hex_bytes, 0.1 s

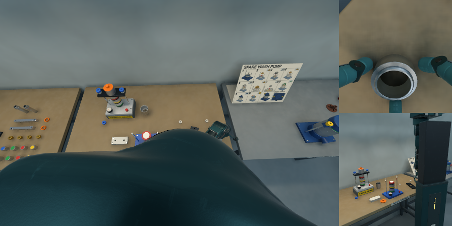R 328 873 258, 0 100 0, -92 0 -38, 68, tips 0 -42 153, 37 21 153, -37 21 153. Base. Camera 892, 0 89 45, 100 0 0

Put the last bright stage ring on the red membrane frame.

8008008008008008009918008198007E77F480080C7E7800800800800
